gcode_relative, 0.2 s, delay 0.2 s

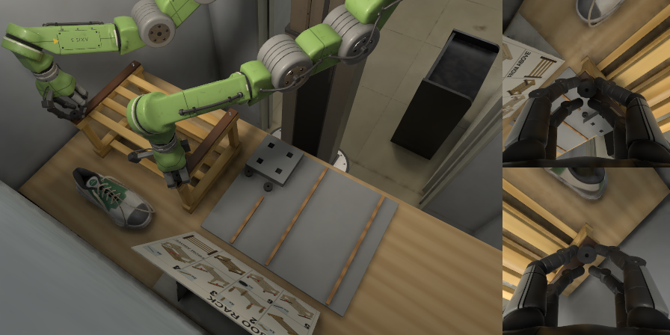R 588 -458 212, 0 1 -100, 64 -77 0, 22, tips 18 -18 146, 18 20 147, -18 10 144, -18 -11 144. L 583 -60 213, 0 1 -100, -66 -75 -1, 19, tips 19 18 147, 18 -16 146, -18 -12 145, -18 10 144. Base. Camera 822 372 1024, -38 -31 -87, -57 82 -4

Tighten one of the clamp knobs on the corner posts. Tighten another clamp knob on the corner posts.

T1 G91 G1 X0.0 Y0.0 Z0.0 A0.0 B0.0 C0.0 S28.3
T1 M100 (thumb) 0.0 -2.8 0.0
T1 M100 (index) 0.0 1.8 0.2
T1 M100 (middle) 0.0 1.7 0.0
T1 M100 (ring) 0.0 -1.7 0.0
T2 G91 G1 X0.0 Y0.0 Z0.0 A0.0 B0.0 C0.0 S23.1
T2 M100 (thumb) -0.2 1.6 0.1
T2 M100 (index) 0.0 -2.7 1.1
T2 M100 (middle) 0.0 -2.9 0.0
T2 M100 (ring) 0.0 2.9 0.1
